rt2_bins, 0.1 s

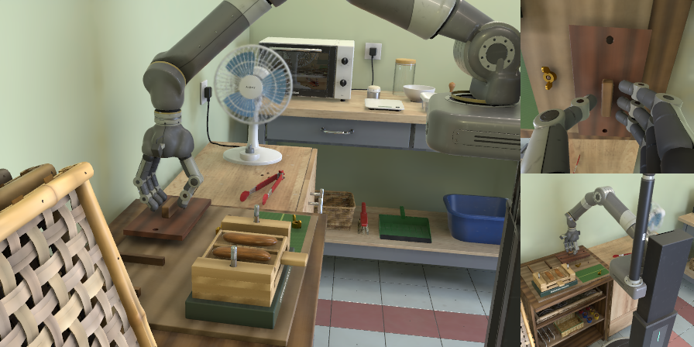R 713 144 77, -1 0 -100, 100 9 -1, 35, tips 0 -30 176, 30 28 178, 0 28 178, -30 28 178. Base. Camera 185 1345 545, 24 -92 -30, -96 -26 3

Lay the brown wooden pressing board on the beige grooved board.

0 128 128 126 128 128 128 233 128 128 128 128 128 128 128 128 128 128 128 128 128 128 128
